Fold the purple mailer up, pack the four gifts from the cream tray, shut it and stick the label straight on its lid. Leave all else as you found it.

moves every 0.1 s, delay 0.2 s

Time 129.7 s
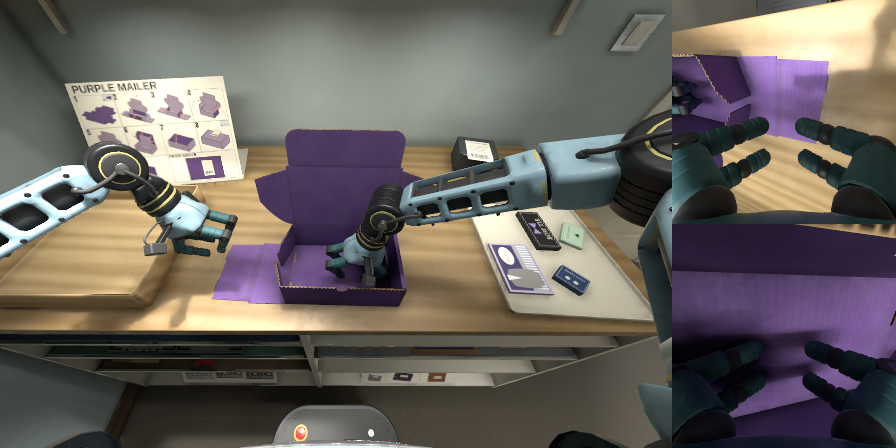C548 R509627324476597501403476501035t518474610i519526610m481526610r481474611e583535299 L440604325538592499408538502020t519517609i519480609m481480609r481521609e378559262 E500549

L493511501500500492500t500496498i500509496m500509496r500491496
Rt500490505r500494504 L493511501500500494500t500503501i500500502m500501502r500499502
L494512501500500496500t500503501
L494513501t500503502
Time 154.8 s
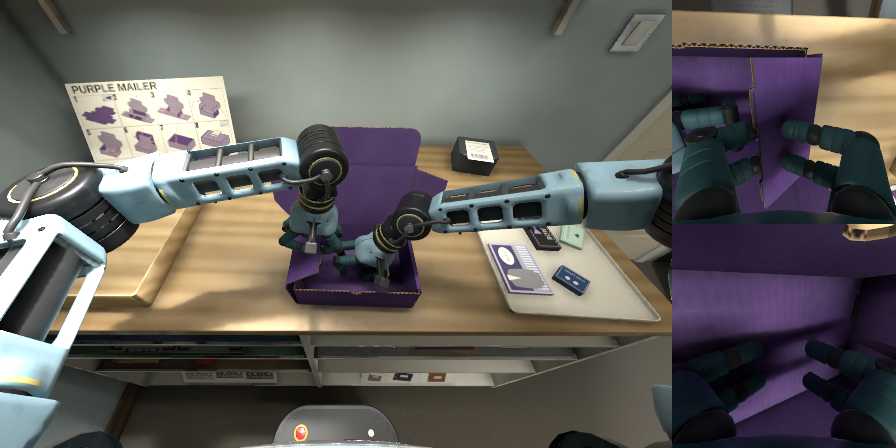C548 R509626324455589502411455502037t519474611i519526611m481526611r481474611e595540294 L488603324485599500401485502000t519506605i519489613m481489613r481505605e423553303 E500549

Rr500489504 L503503499t500496499i500513488m500513488r500493497
hold
hold
hold
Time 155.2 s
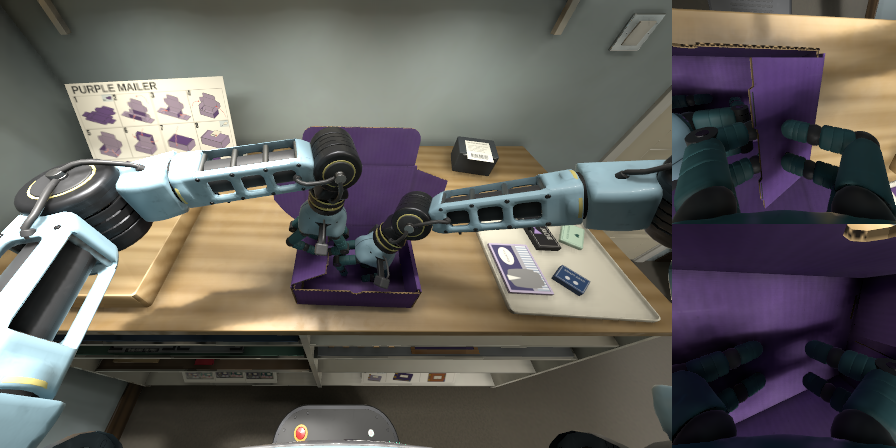C548 R509626324455589502411455502037t519474611i519526611m481526611r481474611e595540294 L490603324482598500402482502000t519505604i519489613m481489613r481505604e427553303 E500549

L498496499500500495500t500498500i500508494m500508494r500497499
L495490499500500491500t500499500i500501500m500501500r500499500
L490484499499500487500t500502500i500498500m500498500r500502500
L486480499499501485500t500504500i500496500m500496500r500504500
L479474500500500481500t500510501i500489498m500489498r500510501
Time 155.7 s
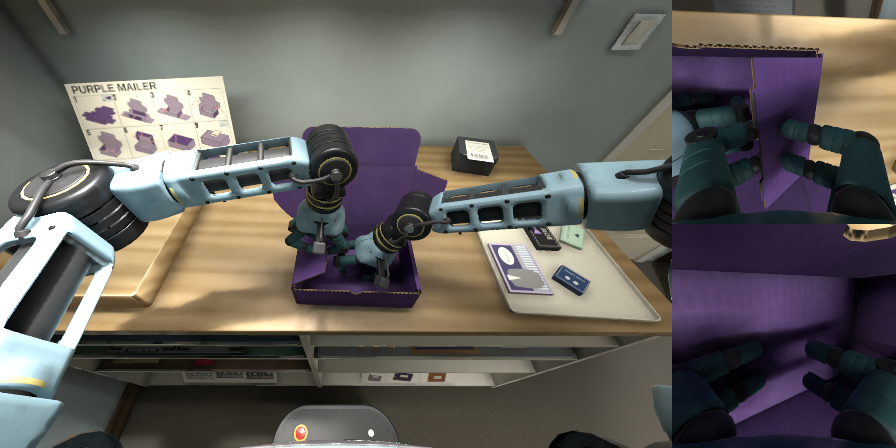C548 R509626324455589502411455502037t519474611i519526611m481526611r481474611e595540294 L490602324486599500401486502001t519506605i519489613m481489613r481506605e424553303 E500549

L472470502499500478500t500519506i500482499m500482499r500521506
L463472502499500475500t500522511i500479505m500480505r500524512
R501509499500500501500 L456478502499500473500t500517510i500486505m500486505
R503504498500500498500 L451488502499500473500t500510506
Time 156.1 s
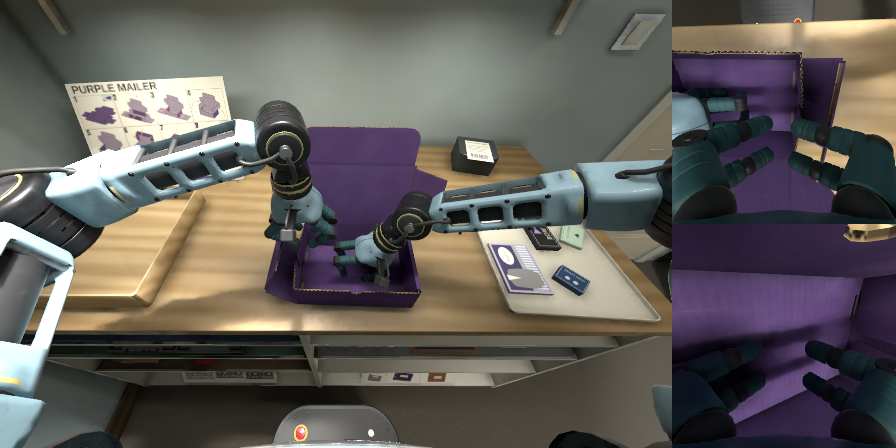C548 R509626324454589502411454502037t519474611i519526611m481526611r481474611e595540294 L482592324511599500401511503028t519520609i519476613m481476613r481519609e405553294 E500549

R506499497500500495500 L449498502498500473500r500505502
R511496497500500492500 L449505502499500474500m500499500
R516495497500500491500t500490503 L450510501499499475500
R520498497500500489500r500494500 L455519500500499476500
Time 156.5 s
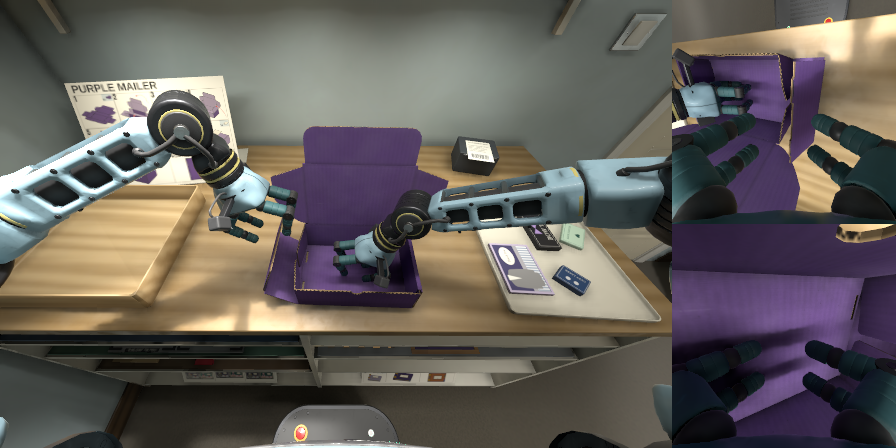C549 R510625323458591501409458502039t519471613i519526611m481526611r481471613e594538293 L467588324542591498409542503052t519534617i519466617m481465617r481533617e386558275 E500549

R522502498500500488500t500495500r500502497 L462529499500499478500
R517507498500500491500t500504496r500504496 L474539499500500482500
R510511499t500506495r500504496 L484545500500500486500
R504514499r500502498 L493543500499500489500
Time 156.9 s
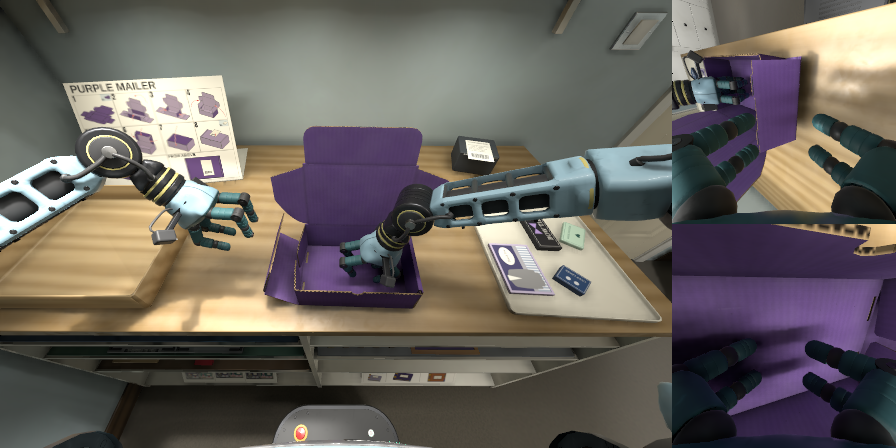C549 R516624323468595501405468502043t519467616i519526611m481526611r481469614e593535293 L454593324563577498423563502052t519534617i519465617m481466617r481534617e378560261 E500549

R502514499t500502498 L497536499500499492500
R501512499 L499523499
hold
Rt500497503r500497503 L500504500500500500500
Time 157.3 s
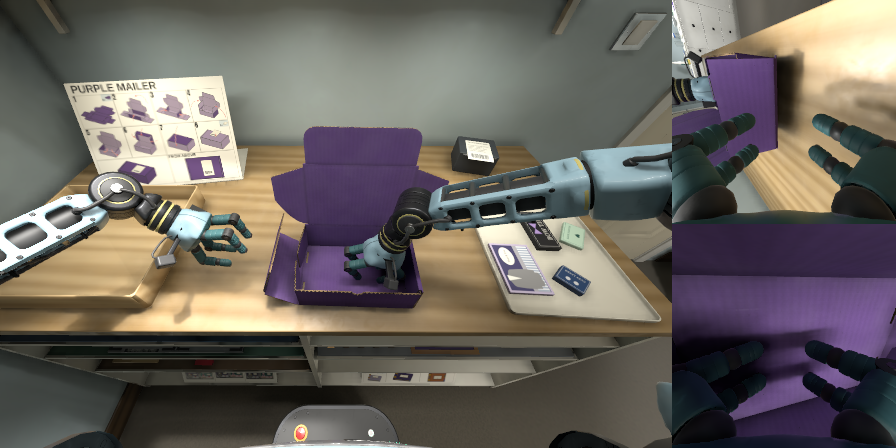C549 R518627323473596501404473503035t519475609i519526611m481526611r481475609e593535294 L450607324574567497433575502052t519534617i519465617m481466617r481534617e377563257 E500549

Rt500496504r500496504
Rt500495505
Rr500495505
Rt500494506r500494506
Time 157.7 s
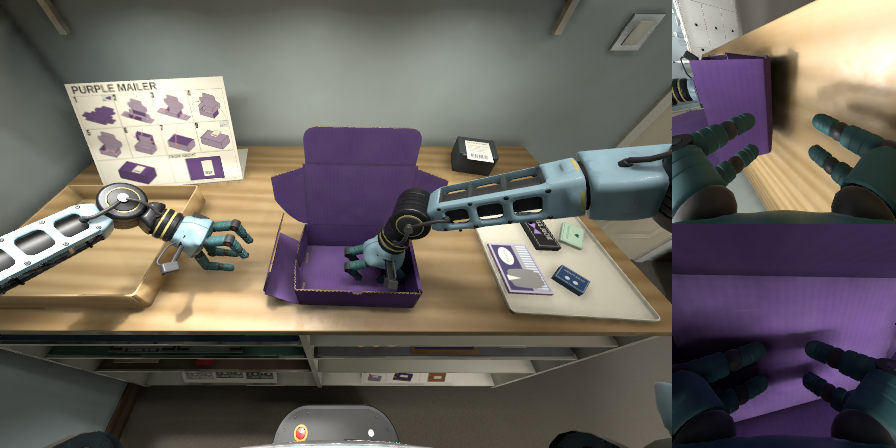C548 R518628323474597501404474503034t519477608i519526611m481526611r481476608e592535294 L450610325575566498434575502052t519534617i519465617m481466617r481534617e377564257 E500549

Rt500493506
Rt500493506r500493506 L500500500
Rt500492506r500493506 L499500500
Rr500492506
Rt500492506
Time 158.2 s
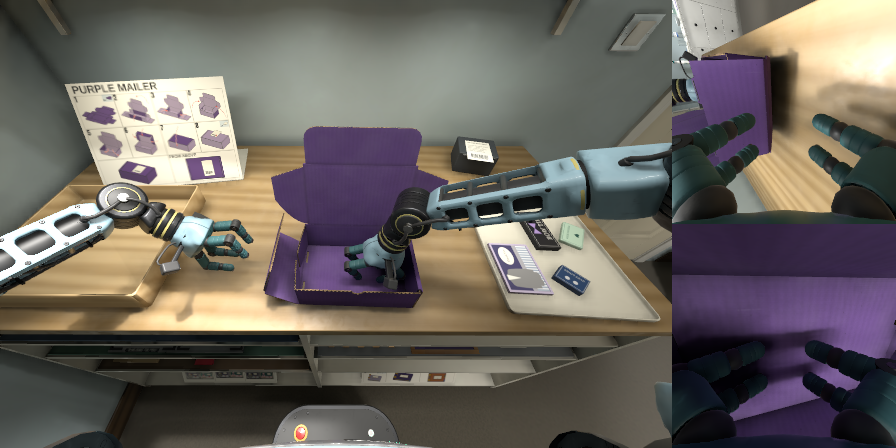C548 R518628323474597501403474503034t519476609i519526611m481526611r481476609e592535295 L450610325575566498434575502052t519534617i519465617m481466617r481534617e377564257 E500549

Rt500491506r500492506
hold
Rt500491506r500492505
Rr500492505 L510500500500500499500
Rr500491505 L526502500500500498500
Rt500490505 L541504501500500497500e508508517
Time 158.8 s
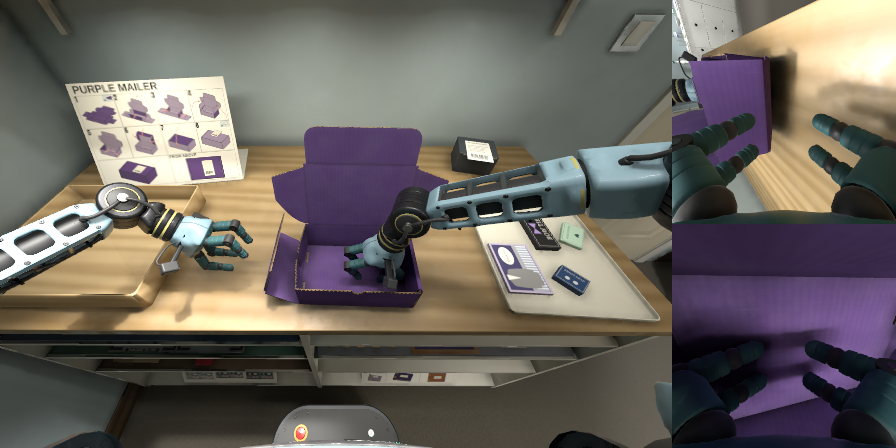C548 R518627323474597501403474503035t519475610i519526611m481526611r481475610e592535295 L450610325575566498434575502052t519534617i519465617m481466617r481534617e377564257 E500549

L550505501500500496500
L551503501500500496500
L548500499
Rr500491505 L543494499500500501500
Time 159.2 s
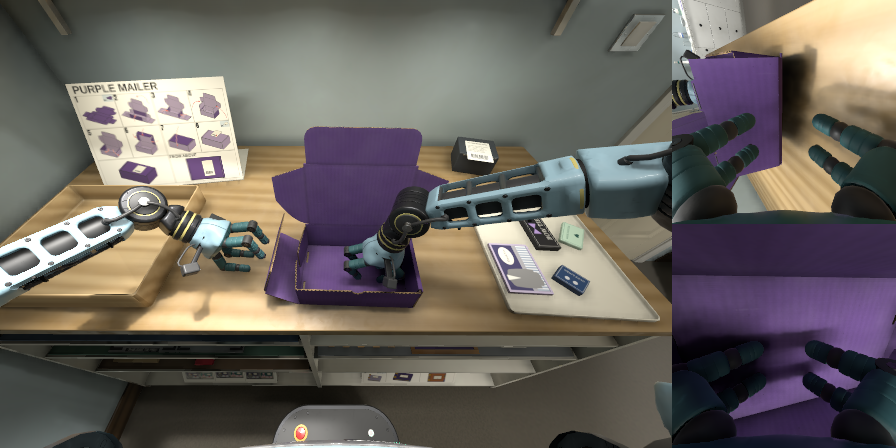C548 R518627323475597501403475503036t519474610i519526611m481526611r481474610e592535295 L463612325578563498437578502052t519534617i519465617m481466617r481534617e380567264 E500549

L540487499500500507500
Rt500490506 L538487499500500515500
L537492499501500524500
L532502499501500531500
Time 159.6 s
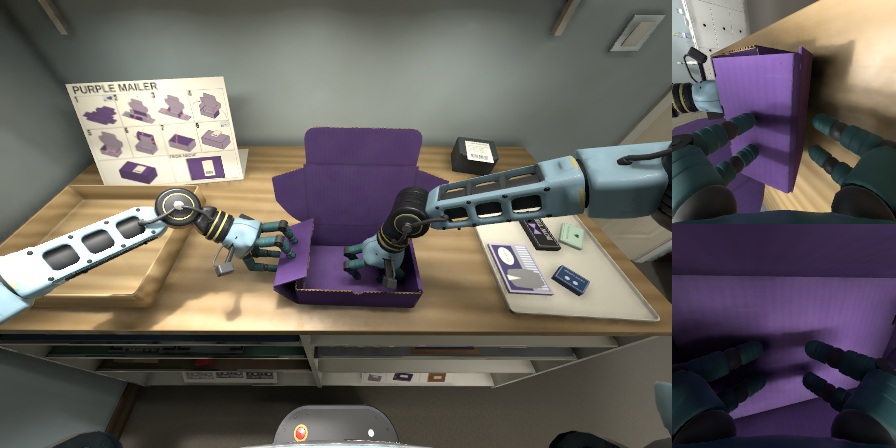C548 R518627323475597501403475503036t519474610i519526611m481526611r481474611e592535295 L476610325577564497436577502053t519534617i519465617m481466617r481534617e383569269 E500549

L523510500502500536500
Rr500491505 L514515500502500538500
L508517501502500538500
L503517501502500532500t500497499i500504499m500504499r500496499
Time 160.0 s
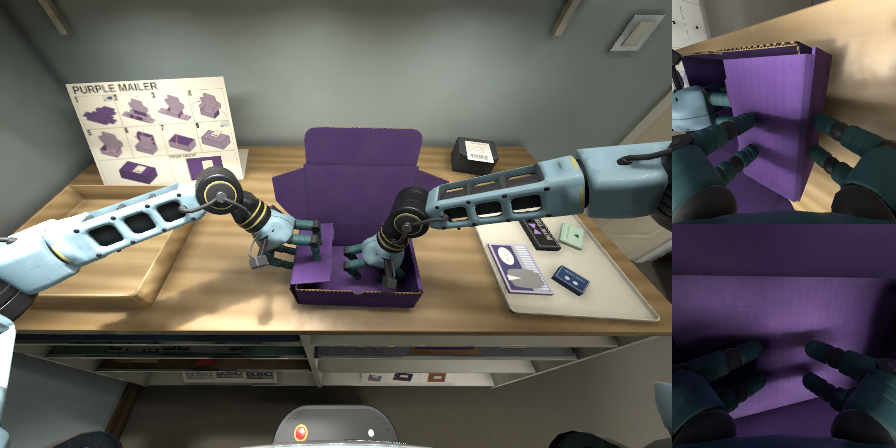C548 R518627323475597501403475503036t519474611i519526611m481526611r481474611e592535295 L486610324553585497415553503053t519534617i519465617m481466617r481534617e393566284 E500549

L499516501501500522500t500496499i500507499m500507499r500493499
Rt500489505 L497514500501500513500i500507498m500507498r500493498
L495512500500500507500t500497499
L496511500500500505500i500503498m500503498r500496498e503499502
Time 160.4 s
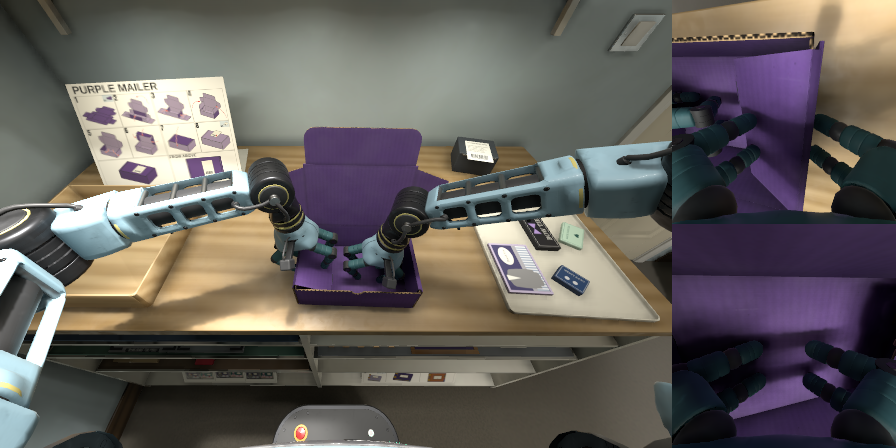C548 R518627323475597501403475503036t519474611i519526611m481526611r481474611e591535295 L486616324517599499402517503046t519532617i519469617m481470616r481531616e407562295 E500549

L497509500500500504500t500498498i500502498m500502498e503498502
L498508501500500504500t500498498i500502498m500502498r500497498
L498507501500500504500t500498498i500502499m500502499
Rt500489506 L498507501t500498499i500502499m500502499r500498498
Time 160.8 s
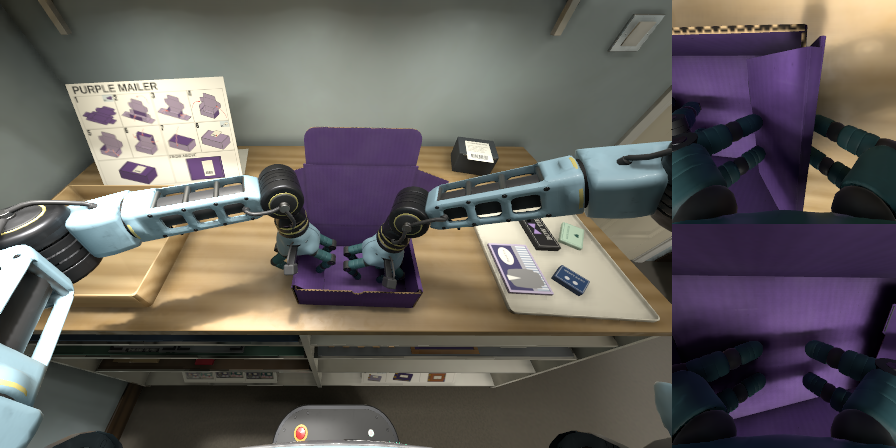C548 R518627323475597501403475503036t519474611i519526611m481526611r481474611e592535295 L485619324512599499401512503040t519529615i519473615m481473614r481527614e408562296 E500549

L498507500500500503500t500498499i500502499m500502499r500498498
L497507500500500504500t500498498i500502498m500502498r500498498
L497506500500500504500i500502498m500502498
L497505500500500504500t500499498i500502498
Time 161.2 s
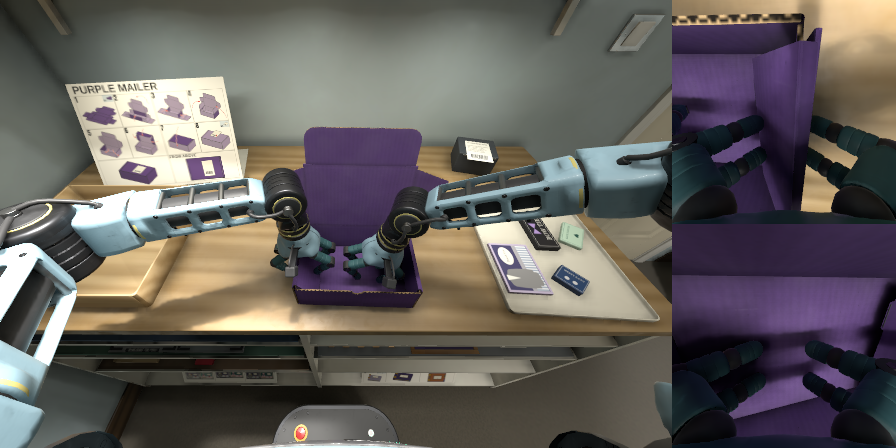C548 R518627323475597501403475503036t519474611i519526611m481526611r481474611e592535295 L484622324508600499400508503035t519526613i519475613m481475612r481524612e409562297 E500549

L497505500500500503500t500498498i500503498m500502498r500498498
L496505500500500503500t500496496i500505496m500504496r500496496
L496505500500500503500t500495496i500506496m500506496r500494495
Rt500488505 L497505501500500503500t500494497i500508496m500508496r500492496
